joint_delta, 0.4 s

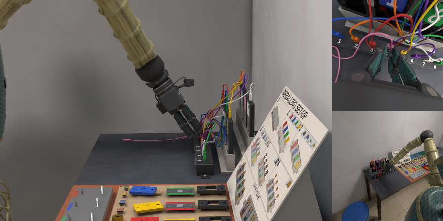R joints 140 36 15 120 -118 -37 104, 748 -340 71, 53 -15 -84, -27 -96 1, 15. Torso joints 563. Base. Camera 284 -1889 521, 23 94 -23, 97 -24 -3

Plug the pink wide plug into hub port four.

R493500503499494498506485 B500500500
